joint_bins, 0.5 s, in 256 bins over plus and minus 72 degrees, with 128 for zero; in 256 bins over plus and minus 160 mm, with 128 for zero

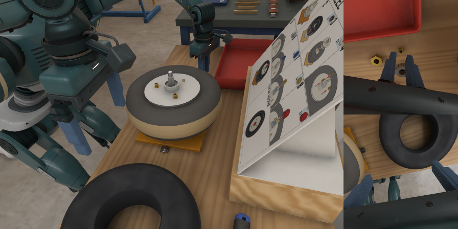R joints 139 48 -124 91 -60 96 -146, 457 -297 266, 1 -1 -100, 0 -100 1, 110. L joints 106 41 -116 88 -77 75 21, 516 240 52, 0 0 -100, -36 -93 0, 18. Torso joints 260. Base. Camera 685 -541 529, -29 70 -65, 95 30 -10

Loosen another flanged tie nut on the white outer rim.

128 128 128 128 128 128 128 255 140 127 133 128 136 141 93 42 127 128 128 128
